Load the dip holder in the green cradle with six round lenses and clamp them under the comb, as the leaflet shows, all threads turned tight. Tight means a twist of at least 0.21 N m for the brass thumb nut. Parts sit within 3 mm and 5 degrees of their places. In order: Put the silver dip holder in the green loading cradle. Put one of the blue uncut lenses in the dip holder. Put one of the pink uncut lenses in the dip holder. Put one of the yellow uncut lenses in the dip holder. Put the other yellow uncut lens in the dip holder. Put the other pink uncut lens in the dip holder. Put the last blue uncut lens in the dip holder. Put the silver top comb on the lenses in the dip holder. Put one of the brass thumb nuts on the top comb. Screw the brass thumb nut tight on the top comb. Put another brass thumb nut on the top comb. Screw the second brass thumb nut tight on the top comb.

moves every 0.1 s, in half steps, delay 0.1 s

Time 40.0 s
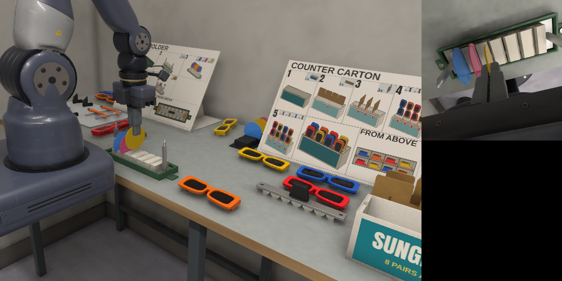C521 R453576452500600499580499439001e427442423

hold
R502500498
R502502500
R502502500
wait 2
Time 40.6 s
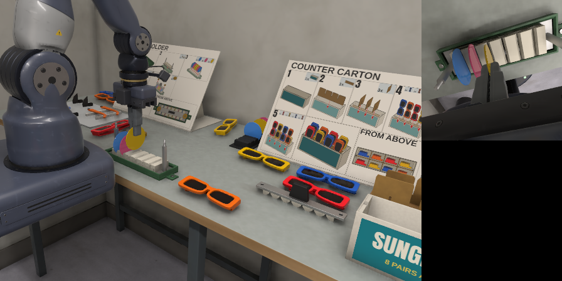C521 R453576452500600499579499439001e427442424

hold
R500508500
R498518500
R498524500
R500522500
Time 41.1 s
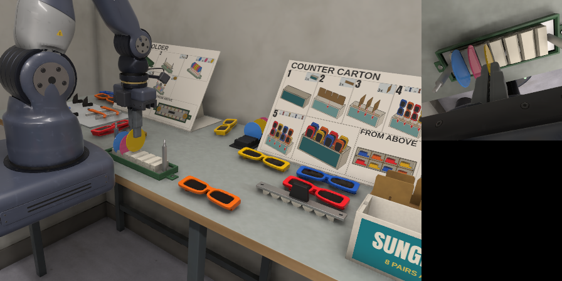C521 R453578452500600499580499439001e430443427

R502520500
R500518498
R500510498
hold
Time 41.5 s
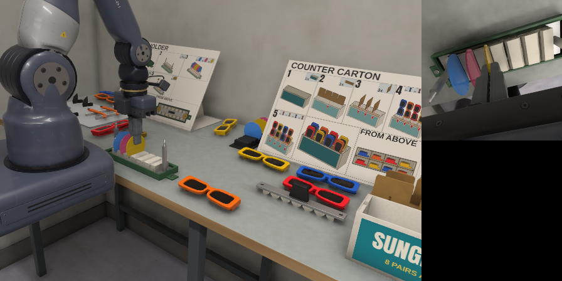C521 R453583452500600499580499439001e434445431

hold
R502500500502500500511
hold
hold
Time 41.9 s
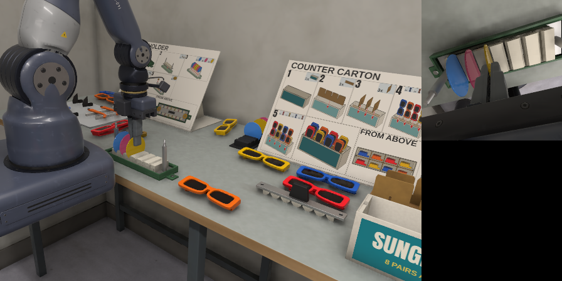C521 R453583452500600500579500439010e434445431

hold
R498496498
R500480498
R502460500
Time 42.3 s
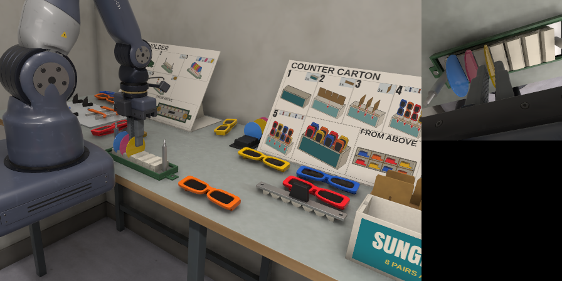C521 R453582452500600500579500439012e432444429

R509432505500504500500
R520416515500512500500
R548434532502524498500
R576464550504536497500
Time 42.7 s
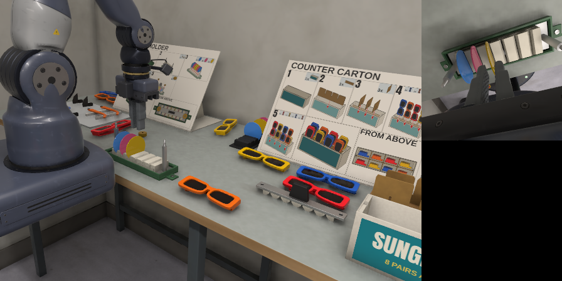C521 R456568454501600500576500435012e422441418

R593486562504544497500
R595496565502546496500
R591500562503546494500
R591500560503546494500
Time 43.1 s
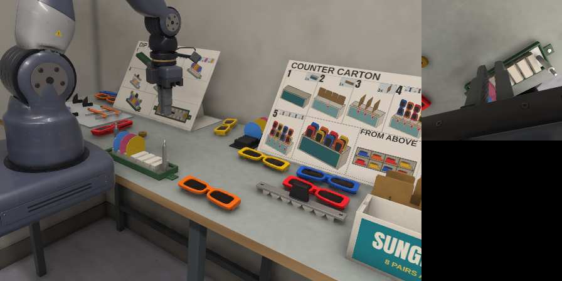C521 R476565467504600502551500414012e434444429

R593500560503544492500
R593500560503544492500
R593500560503544492500
R591500560503544494500
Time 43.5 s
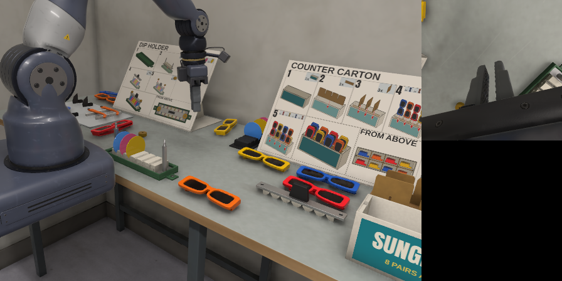C521 R497565481509600501518499402012e447451439

R589498558501544494500
R589498558499544492500
R591498560499546492500
R591500560501546494500
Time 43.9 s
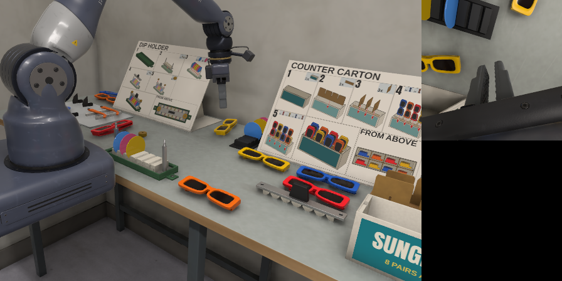C521 R517565494514599497485499401012e458461450

R591500558499546494500
R589500558499544492500
R582510555499540492500
R573524546499536494500
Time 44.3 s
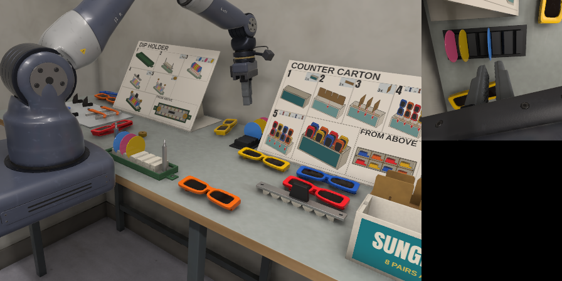C521 R536565507516598490453499412012e471478461

R545534528499522496500
R521536511500510498500
R504520502
R500506500
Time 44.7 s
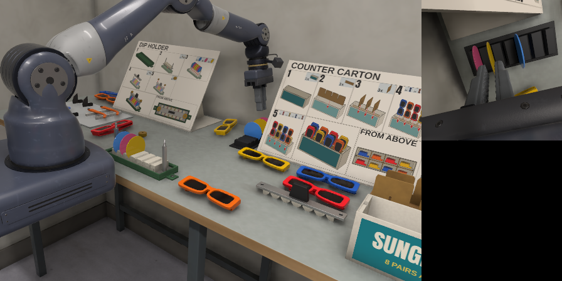C521 R545573512516598486440499420012e476489466

hold
hold
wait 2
R498496498
hold
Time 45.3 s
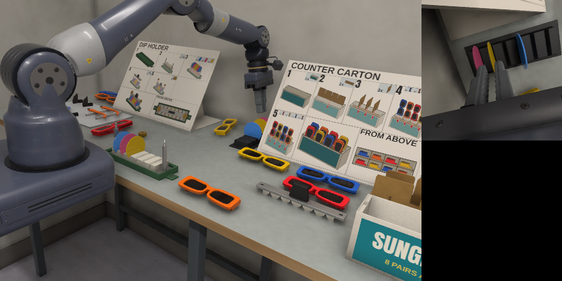C521 R545573512516598487440499420012e476489466

R498498498
hold
R498498498
hold
R498506498
R500520498
R500536498
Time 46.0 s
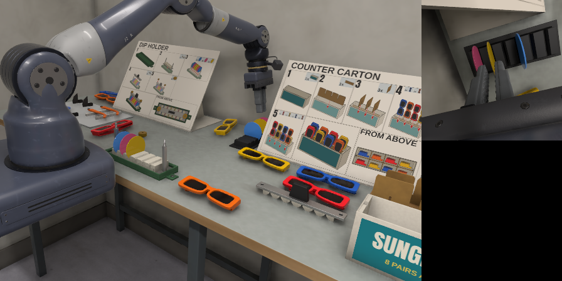C521 R544574512516598487440499420012e476489466

R500544498
R500542498
R500530500
R500516500
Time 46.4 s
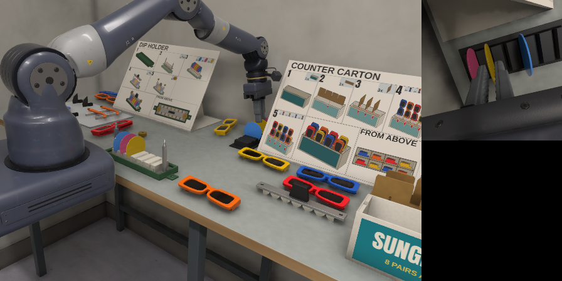C521 R545583512516598487440499420012e477493467

hold
hold
hold
R498498498500500500488
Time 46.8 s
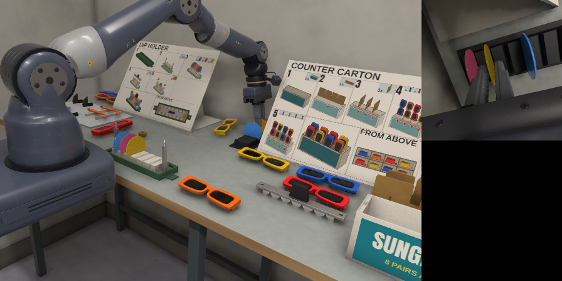C521 R545584512516598487440499420012e478494467

hold
hold
hold
R498488498
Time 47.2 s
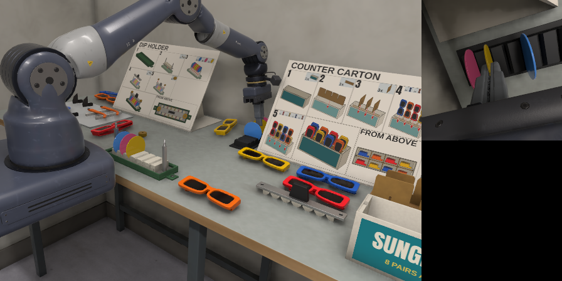C521 R545584512516598487440499420001e478494467

R498472498
R500446498
R500418498
R493400495500498500500
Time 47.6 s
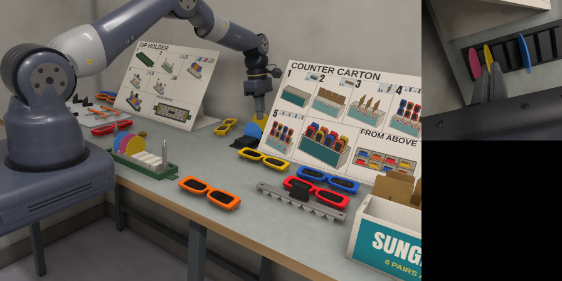C521 R545573512516598487440499420001e476489466

R480398485502492500500
R461412471502480502500
R439436454501468504500
R425468442501460504500
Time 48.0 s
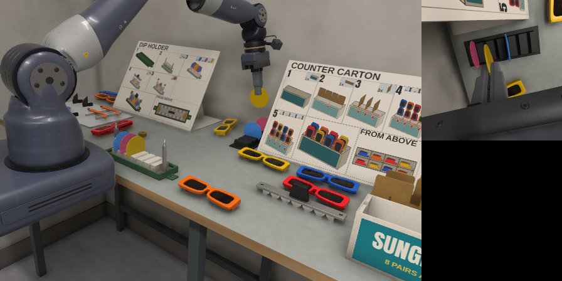C521 R537556506517598490452499412001e467472458

R415484437501456506500
R414496434501456506500
R415500437501456506500
R414500434501456506500
